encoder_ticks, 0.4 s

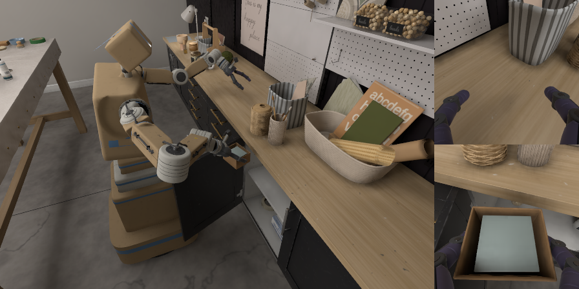R joints 118 80 -125 138 -30 -37 -159, 445 -318 706, 72 21 -66, 27 -96 -1, 92, tips 0 -55 147, 0 54 147. L joints 80 -4 18 48 -69 -65 112, 688 104 843, 58 -58 -58, -71 -71 0, 107, tips 0 62 146, 0 -62 147. Torso joints 244. Camera 76 -1112 1428, 26 75 -60, 94 -35 -3
3385,2956,624,3622,1702,1632,237,92,0,-55,147,0,54,147,2955,2003,2258,2595,1258,1303,3318,107,0,62,146,0,-62,147,244

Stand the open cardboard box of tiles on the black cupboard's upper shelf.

3179,2882,642,3504,1889,1493,221,78,0,-38,146,0,25,145,2956,2003,2259,2595,1257,1302,3319,107,0,63,146,0,-62,147,243
